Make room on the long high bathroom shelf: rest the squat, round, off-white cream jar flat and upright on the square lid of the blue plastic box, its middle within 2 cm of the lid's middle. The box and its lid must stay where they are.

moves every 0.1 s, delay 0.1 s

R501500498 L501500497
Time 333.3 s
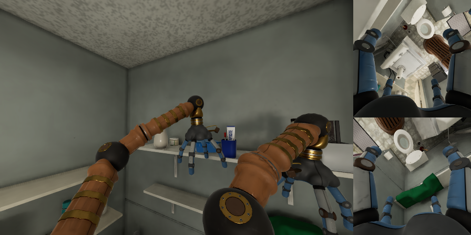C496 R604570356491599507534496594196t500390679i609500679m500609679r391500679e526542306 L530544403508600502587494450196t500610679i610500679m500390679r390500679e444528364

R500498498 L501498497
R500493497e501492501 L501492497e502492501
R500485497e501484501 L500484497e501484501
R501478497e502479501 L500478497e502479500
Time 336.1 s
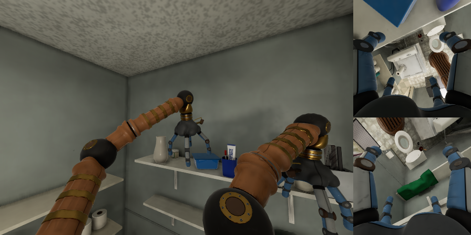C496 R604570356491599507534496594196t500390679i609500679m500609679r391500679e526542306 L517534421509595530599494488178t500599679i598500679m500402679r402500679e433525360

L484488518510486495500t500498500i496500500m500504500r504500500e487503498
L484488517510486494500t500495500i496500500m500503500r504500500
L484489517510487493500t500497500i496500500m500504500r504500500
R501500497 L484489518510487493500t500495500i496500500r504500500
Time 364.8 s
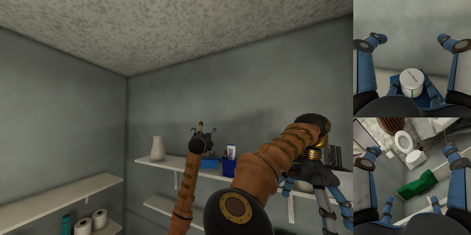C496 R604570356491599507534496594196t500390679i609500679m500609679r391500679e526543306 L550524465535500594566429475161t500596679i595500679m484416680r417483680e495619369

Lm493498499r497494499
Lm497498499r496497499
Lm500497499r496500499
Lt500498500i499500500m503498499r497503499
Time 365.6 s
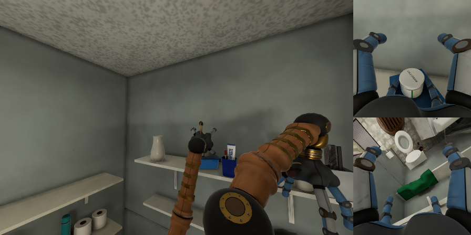C496 R604570356491599507534496594196t500390679i609500679m500609679r391500679e526542306 L550525465535501594567429476173t500598679i598500679m489405679r404491679e495619368

Lm508498500r499506500
Lm504499500
hold
hold
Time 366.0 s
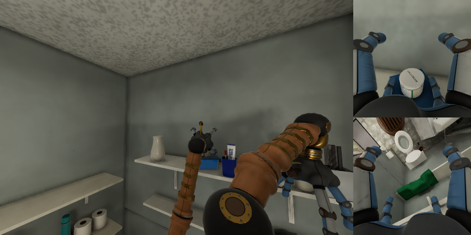C496 R604570356491599507534496594196t500390679i609500679m500609679r391500679e526542306 L550525465535501594567429476176t500598679i598500679m500402679r402500679e495619368

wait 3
L500500498
hold
hold
L499499497
L499495495
L498490492499500500500
L497485487498500501500
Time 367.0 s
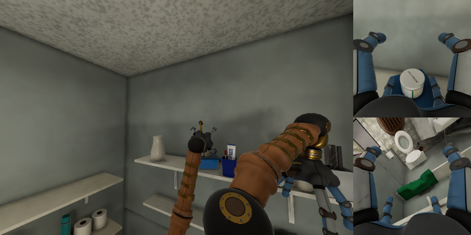C496 R604570356491599507534496594196t500390679i609500679m500609679r391500679e526542306 L549523464535501594566429476176t500598679i598500679m500402679r402500679e496617369

L495481482498500501500e500482505
L492477474497500501500e501479505
L489477467495500502500e504475504
L487476461494500502500e505471504
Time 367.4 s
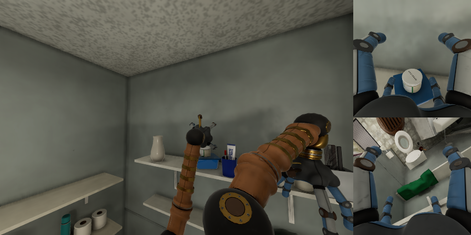C496 R604570356491599507534497594196t500390679i609500679m500609679r391500679e526543306 L546514455535506594568430479176t500598679i598500679m500402679r402500679e497609370

L487477460493500502500e506470503
L488479463494500502500e506470502
L490481468494500502500e506471501
L492485475495499502500e503476501
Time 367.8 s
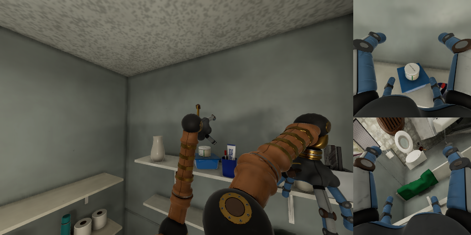C496 R604570356491599507534496594196t500390679i609500679m500609679r391500679e526543306 L540505440535515593570430485176t500598679i598500679m500402679r402500679e499597372

L494488481
L497493489498500501500
hold
hold
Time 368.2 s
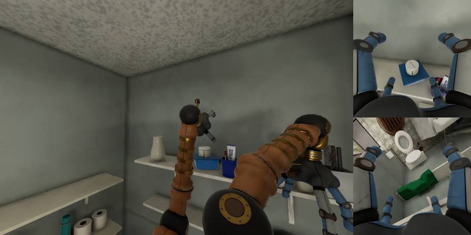C496 R604571356491599507534496594196t500390679i609500679m500609679r391500679e526543306 L539503435534519592571431488176t500598679i598500679m500402679r402500679e499592372

hold
hold
hold
hold
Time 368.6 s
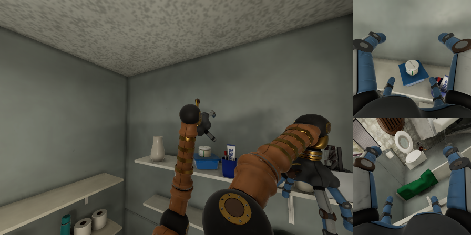C496 R604571356491599507534496594196t500390679i609500679m500609679r391500679e526543306 L539503435534519592571431488176t500598679i598500679m500402679r402500679e499592372

hold
hold
hold
hold
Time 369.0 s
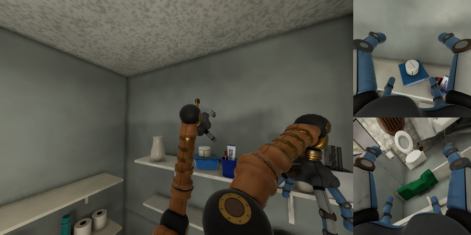C496 R604571356491599507534496594196t500390679i609500679m500609679r391500679e526543306 L539503435534519592571431488176t500598679i598500679m500402679r402500679e499592372

L500500497
done
